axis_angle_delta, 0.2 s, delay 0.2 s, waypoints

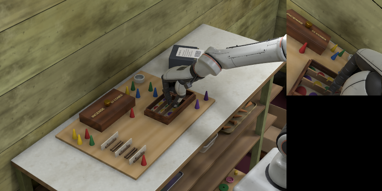R 549 76 50, 10 0 -100, 100 1 10, 0, tips 21 57 177, 23 77 178, 9 63 91, -14 60 82, -31 58 74. Camera -393 1241 1182, 55 -59 -59, -74 -68 -2

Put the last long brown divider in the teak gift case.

position: 0.0 0.1 -0.3; rotation: -0.85 0.08 -0.53 0.9; thumb: 0.1 0.6 -0.2; index: 0.1 -0.5 -0.2; middle: 0.0 -0.1 0.0; ring: 0.0 0.0 0.0; little: 0.1 -0.1 0.1
